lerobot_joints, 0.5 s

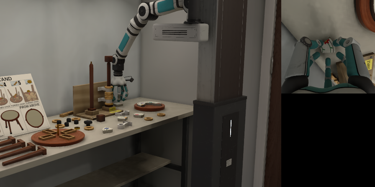R joints 4 89 52 0 38 -112, 695 -45 798, 0 0 -100, -31 95 0, 52, tips 0 -34 146, 33 -11 146, 20 28 146, -20 27 147, -33 -10 147. Torso joints 912. Camera -1083 1571 1260, 69 -70 -17, -71 -70 1
{"j1.pos": 4.2, "j2.pos": 89.4, "j3.pos": 52.4, "j4.pos": 0.4, "j5.pos": 38.2, "j6.pos": -112.4, "grip.pos": 33, "thumb_x.pos": 0.0, "thumb_y.pos": -34.4, "thumb_z.pos": 146.5, "index_x.pos": 32.7, "index_y.pos": -10.8, "index_z.pos": 146.4, "middle_x.pos": 20.2, "middle_y.pos": 27.6, "middle_z.pos": 146.3, "ring_x.pos": -20.2, "ring_y.pos": 27.4, "ring_z.pos": 146.5, "little_x.pos": -32.7, "little_y.pos": -10.4, "little_z.pos": 146.9, "t1.pos": 912.4}

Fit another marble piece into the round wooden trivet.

{"j1.pos": 4.1, "j2.pos": 93.3, "j3.pos": 47.8, "j4.pos": 0.4, "j5.pos": 38.7, "j6.pos": -112.2, "grip.pos": 33, "thumb_x.pos": 0.0, "thumb_y.pos": -33.9, "thumb_z.pos": 146.6, "index_x.pos": 33.1, "index_y.pos": -10.4, "index_z.pos": 146.8, "middle_x.pos": 20.7, "middle_y.pos": 28.0, "middle_z.pos": 146.7, "ring_x.pos": -20.6, "ring_y.pos": 27.8, "ring_z.pos": 146.4, "little_x.pos": -33.2, "little_y.pos": -10.6, "little_z.pos": 146.9, "t1.pos": 912.4}
